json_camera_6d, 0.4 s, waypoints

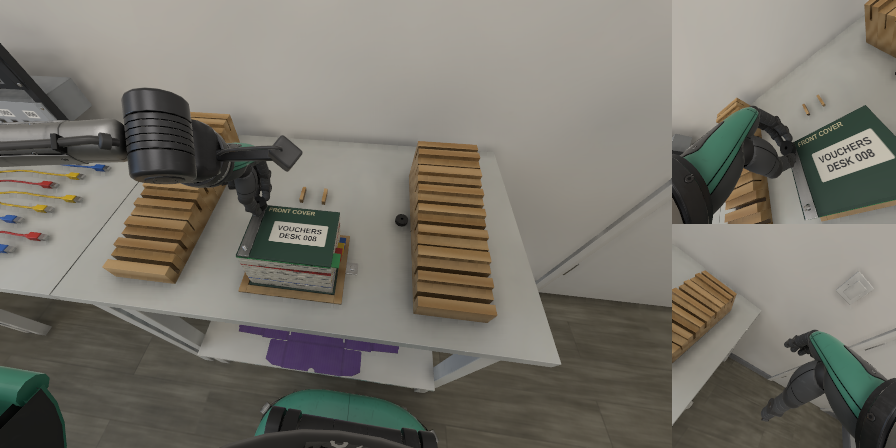R 451 -44 279, 1 59 81, 13 -80 58, 96, tips 15 -12 123, 21 106 124, 4 106 125, -13 107 122, -28 104 102. L -129 -37 453, 0 60 80, -5 80 -60, 18, tips 16 -30 124, 24 -63 125, 6 -63 125, -10 -41 57, -22 -41 52. Base. Head 8 45. Camera 465, -2 -60 -80
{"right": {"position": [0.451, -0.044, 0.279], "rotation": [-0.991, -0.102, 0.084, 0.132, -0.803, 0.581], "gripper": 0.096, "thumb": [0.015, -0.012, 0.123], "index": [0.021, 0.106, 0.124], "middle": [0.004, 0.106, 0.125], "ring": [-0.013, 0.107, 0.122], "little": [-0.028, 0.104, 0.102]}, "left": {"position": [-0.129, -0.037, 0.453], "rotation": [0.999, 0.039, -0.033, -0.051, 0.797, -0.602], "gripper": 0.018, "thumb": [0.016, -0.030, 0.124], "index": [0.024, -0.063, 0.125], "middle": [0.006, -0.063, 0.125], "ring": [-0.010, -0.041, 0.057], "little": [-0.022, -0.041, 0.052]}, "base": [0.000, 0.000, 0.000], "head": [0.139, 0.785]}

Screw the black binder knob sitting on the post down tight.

{"right": {"position": [0.452, -0.044, 0.280], "rotation": [-0.991, -0.102, 0.085, 0.132, -0.803, 0.581], "gripper": 0.096, "thumb": [0.015, -0.012, 0.123], "index": [0.021, 0.106, 0.124], "middle": [0.004, 0.106, 0.125], "ring": [-0.013, 0.107, 0.122], "little": [-0.028, 0.104, 0.102]}, "left": {"position": [-0.129, -0.037, 0.454], "rotation": [0.670, 0.590, -0.451, -0.743, 0.540, -0.397], "gripper": 0.003, "thumb": [0.017, -0.050, 0.117], "index": [0.023, -0.054, 0.122], "middle": [0.006, -0.054, 0.121], "ring": [-0.011, -0.041, 0.057], "little": [-0.022, -0.042, 0.051]}, "base": [0.000, 0.000, 0.000], "head": [0.140, 0.784]}
